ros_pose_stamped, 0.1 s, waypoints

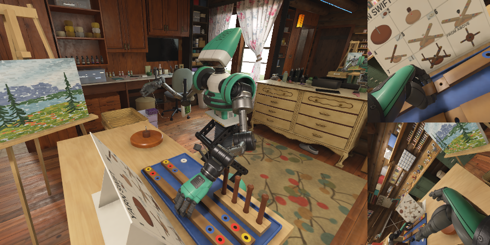R 483 -135 288, 2 100 -3, 98 -3 -21, 96, tips 15 -12 123, 21 106 124, 4 106 125, -13 107 122, -28 104 102. L 529 591 26, 14 -11 -98, -95 -29 -10, 30, tips 16 -24 124, 21 -69 126, 4 -69 125, -12 -69 122, -28 -65 109. Base. Camera 707 1015 536, -34 -86 -39, -93 37 1
right_pose: {position: {x: 0.4826, y: -0.1352, z: 0.2876}, orientation: {x: -0.564, y: -0.445, z: -0.444, w: 0.536}}
right_gripper: {position: 0.0960}
right_thumb: {thumb_x: 0.0149, thumb_y: -0.0120, thumb_z: 0.1231}
right_index: {index_x: 0.0211, index_y: 0.1056, index_z: 0.1242}
right_middle: {middle_x: 0.0039, middle_y: 0.1063, middle_z: 0.1253}
right_ring: {ring_x: -0.0126, ring_y: 0.1067, ring_z: 0.1216}
right_little: {little_x: -0.0281, little_y: 0.1044, little_z: 0.1022}
left_pose: {position: {x: 0.5291, y: 0.5905, z: 0.0260}, orientation: {x: 0.797, y: -0.597, z: 0.089, w: 0.004}}
left_gripper: {position: 0.0302}
left_thumb: {thumb_x: 0.0158, thumb_y: -0.0235, thumb_z: 0.1242}
left_index: {index_x: 0.0215, index_y: -0.0687, index_z: 0.1256}
left_middle: {middle_x: 0.0043, middle_y: -0.0688, middle_z: 0.1249}
left_ring: {ring_x: -0.0123, ring_y: -0.0687, ring_z: 0.1218}
left_little: {little_x: -0.0276, little_y: -0.0648, little_z: 0.1093}
base: {forward: 0.0000, left: 0.0000, turn_left: 0.000}

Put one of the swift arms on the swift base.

right_pose: {position: {x: 0.4822, y: -0.1356, z: 0.2876}, orientation: {x: -0.564, y: -0.445, z: -0.444, w: 0.536}}
left_pose: {position: {x: 0.5306, y: 0.5829, z: 0.0609}, orientation: {x: 0.793, y: -0.603, z: 0.090, w: 0.001}}
left_gripper: {position: 0.0157}
left_thumb: {thumb_x: 0.0182, thumb_y: -0.0549, thumb_z: 0.1132}
left_index: {index_x: 0.0206, index_y: -0.0506, index_z: 0.1204}
left_middle: {middle_x: 0.0046, middle_y: -0.0598, middle_z: 0.1219}
left_ring: {ring_x: -0.0127, ring_y: -0.0646, ring_z: 0.1209}
left_little: {little_x: -0.0277, little_y: -0.0655, little_z: 0.1093}
base: {forward: 0.0001, left: 0.0001, turn_left: 0.000}
